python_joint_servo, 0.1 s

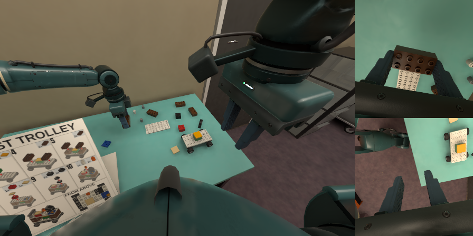R joints 125 41 -81 132 -49 95 -11, 241 -121 319, 0 0 -100, 96 28 0, 35. L joints 107 40 -119 95 102 -71 -27, 491 209 109, 0 0 -100, 97 24 0, 63. Torso joints 291. Base. Head -3 46. Camera 110 -4 501, 70 -4 -72, -5 -100 0
right.servo_j([2.177, 0.720, -1.415, 2.307, -0.857, 1.654, -0.196])
right.gripper.move(0.035)
left.servo_j([1.865, 0.694, -2.080, 1.652, 1.782, -1.247, -0.465])
left.gripper.move(0.063)
torso.move(0.291)
base.move(0.000, 0.000, 0.000)
head.move(-0.053, 0.798)

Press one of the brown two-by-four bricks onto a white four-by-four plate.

right.servo_j([2.178, 0.720, -1.414, 2.306, -0.856, 1.654, -0.196])
left.servo_j([1.842, 0.578, -2.038, 1.661, 1.781, -1.245, -0.330])
left.gripper.move(0.053)
